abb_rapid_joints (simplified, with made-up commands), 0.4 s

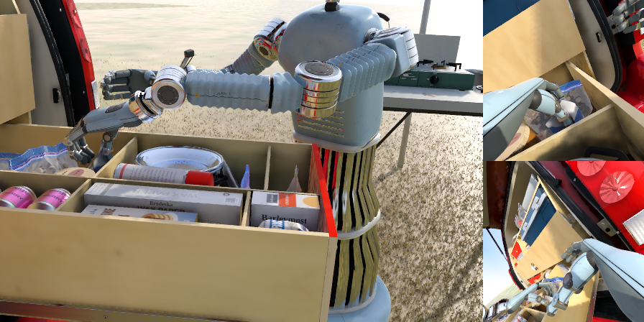R joints -23 49 25 136 2 -14 136, 492 -338 253, 63 77 -10, 78 -62 11, 108, tips 16 23 126, 25 155 127, 7 155 127, -11 156 122, -28 156 103. L joints 93 18 -62 52 90 -41 -8, 689 -214 143, -12 -14 -98, -57 82 -5, 30, tips 16 -66 127, 25 -112 127, 6 -113 127, -11 -113 122, -28 -116 106. Torso joints 213. Camera 1265 643 491, -74 -59 -33, -64 77 5
T_ROB_R: MoveAbsJ [-23.1,49.3,25.4,135.5,2.2,-13.9,135.7], v10, fine, tool0;
T_ROB_R: g_MoveTo 108.0;
T_ROB_R: Set_thumb [16.1,22.8,126.3];
T_ROB_R: Set_index [24.9,155.2,127.3];
T_ROB_R: Set_middle [6.5,155.1,127.3];
T_ROB_R: Set_ring [-11.4,155.8,122.4];
T_ROB_R: Set_little [-28.0,155.9,103.0];
T_ROB_L: MoveAbsJ [92.5,18.0,-61.6,51.9,89.6,-41.1,-7.7], v10, fine, tool0;
T_ROB_L: g_MoveTo 29.8;
T_ROB_L: Set_thumb [16.2,-65.9,126.6];
T_ROB_L: Set_index [24.8,-111.9,127.4];
T_ROB_L: Set_middle [6.5,-112.5,127.5];
T_ROB_L: Set_ring [-11.1,-113.4,122.5];
T_ROB_L: Set_little [-28.0,-116.0,105.7];
Set_torso [213.2];

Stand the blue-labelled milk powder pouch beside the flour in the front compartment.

T_ROB_R: Set_middle [6.6,155.1,127.3];
T_ROB_L: MoveAbsJ [92.5,18.0,-61.6,51.9,89.5,-41.1,-7.7], v10, fine, tool0;
T_ROB_L: g_MoveTo 17.2;
T_ROB_L: Set_thumb [16.4,-73.7,126.2];
T_ROB_L: Set_index [24.8,-105.5,127.4];
T_ROB_L: Set_middle [6.5,-105.2,127.5];
T_ROB_L: Set_ring [-11.0,-106.6,122.5];
T_ROB_L: Set_little [-28.0,-107.3,105.7];
